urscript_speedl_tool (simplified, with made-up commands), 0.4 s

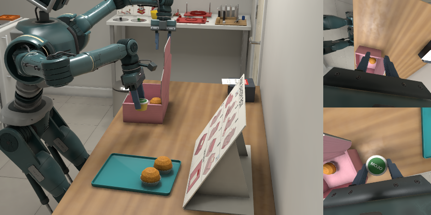R -76 603 1526, 21 98 -5, -22 0 -97, 54. L 7 510 1972, -4 97 -25, 99 1 -13, 40. Base. Camera 723, 0 38 93, 100 0 0

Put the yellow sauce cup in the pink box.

right: speedl(in_tool([0.002, -0.224, -0.009, 0.05, -0.01, -0.25]), a=5)
right: rq_move(134)
left: speedl(in_tool([0.000, 0.000, 0.000, 0.00, 0.00, 0.00]), a=5)
left: rq_move(163)
set_base([0.000, 0.000, 0.000])
